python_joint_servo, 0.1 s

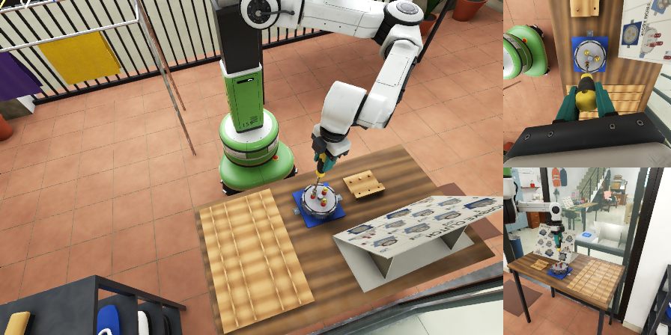R joints -66 83 95 113 -82 -87 32, 713 55 273, 0 -3 -100, 98 19 -1, 31. Torso joints 589. Base. Camera 1072 -222 884, -55 10 -83, 28 96 -7
arm.servo_j([-1.158, 1.440, 1.661, 1.976, -1.435, -1.522, 0.559])
arm.gripper.move(0.031)
torso.move(0.589)
base.move(0.000, 0.000, 0.000)

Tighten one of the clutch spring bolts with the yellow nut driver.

arm.servo_j([-1.155, 1.418, 1.650, 1.970, -1.422, -1.544, 1.055])
arm.gripper.move(0.022)
torso.move(0.590)
